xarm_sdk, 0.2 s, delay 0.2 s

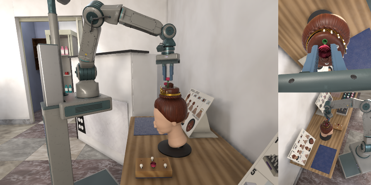R 328 -459 1111, 2 -2 -100, -43 90 -2, 22. Camera -260 -1018 1183, 58 80 -18, 81 -59 -2
arm.set_servo_cartesian([328.0, -459.2, 1111.1, -178.6, 0.6, -154.6])
arm.set_gripper_position(169)

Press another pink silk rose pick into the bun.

arm.set_servo_cartesian([327.8, -459.5, 1080.1, -178.5, 0.6, -154.5])
arm.set_gripper_position(0)
